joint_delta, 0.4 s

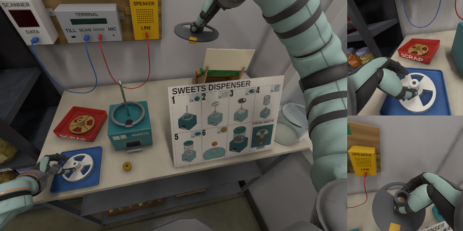R joints 76 63 -23 111 107 -137 153, 541 -240 419, 38 38 -84, 70 -71 0, 29, tips 12 16 105, 17 58 105, 4 59 105. L joints 15 53 -28 129 38 -81 120, 448 215 57, 26 -46 -85, -87 -50 1, 39, tips 13 -14 105, 17 -65 106, 3 -65 105. Torso joints 245. Base. Head -19 42. Camera 135 -27 568, 61 -24 -75, -32 -95 4

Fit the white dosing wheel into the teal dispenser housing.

R499500500500500500500485t501515497i500490497m500495498 L508468468465454515497486t500493500i500508500m500507500 B500500500 E501500
